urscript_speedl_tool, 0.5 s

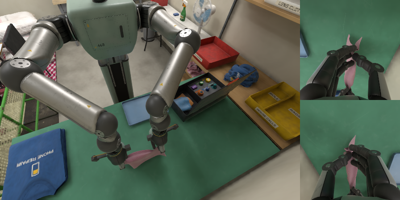R -130 675 147, 2 100 -5, -36 5 93, 0, tips 0 -5 144, 23 7 144, 0 11 150, -23 7 144. L 41 675 222, 2 100 -5, 36 -5 -93, 0, tips 0 15 142, 23 7 143, 0 -2 147, -23 7 143. Base. Camera 820, 0 81 59, 100 0 0

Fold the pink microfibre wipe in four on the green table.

speedl(in_tool([-0.004, -0.002, 0.000, 0.00, 0.00, 0.00]), a=5) # right
rq_move(255) # right
set_thumb([0.000, 0.000, 0.000]) # right
set_index([0.000, 0.000, 0.000]) # right
set_middle([0.000, 0.000, 0.000]) # right
set_ring([0.000, 0.000, 0.000]) # right
speedl(in_tool([0.004, -0.001, 0.000, 0.00, 0.00, 0.00]), a=5) # left
rq_move(255) # left
set_thumb([0.000, 0.000, 0.000]) # left
set_index([0.000, 0.000, 0.000]) # left
set_middle([0.000, 0.000, 0.000]) # left
set_ring([0.000, 0.000, 0.000]) # left
set_base([0.000, 0.000, 0.000])
